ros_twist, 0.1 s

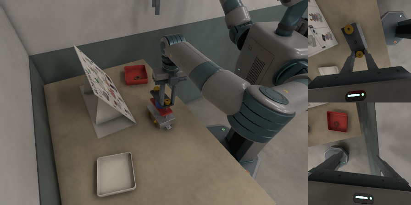R 522 -501 346, 0 0 -100, 0 -100 0, 128. L 557 108 158, 0 0 -100, -99 -12 0, 38. Base. Camera 705 638 694, -12 -70 -71, -99 15 2

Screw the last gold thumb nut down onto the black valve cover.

right_twist: {linear: {x: 0.000, y: 0.000, z: 0.000}, angular: {x: 0.00, y: 0.00, z: 0.00}}
right_gripper: {position: 0.128}
left_twist: {linear: {x: 0.001, y: -0.007, z: -0.001}, angular: {x: 0.00, y: -0.01, z: 2.19}}
left_gripper: {position: 0.038}
cmd_vel: {linear: {x: 0.000, y: 0.000}, angular: {z: 0.00}}
